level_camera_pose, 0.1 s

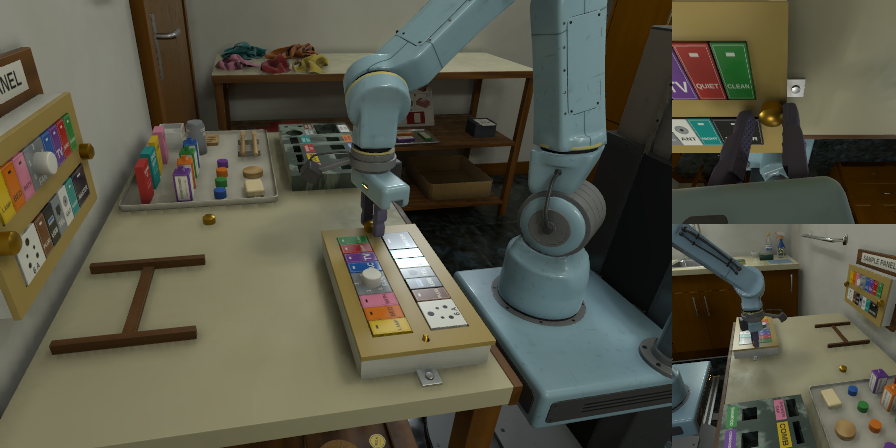R 58 334 624, 0 100 1, -40 0 92, 28. Camera 388, 1 48 87, 100 -2 0
R514584406500600501460500592028

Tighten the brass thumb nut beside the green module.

R514584406500600501453500588036
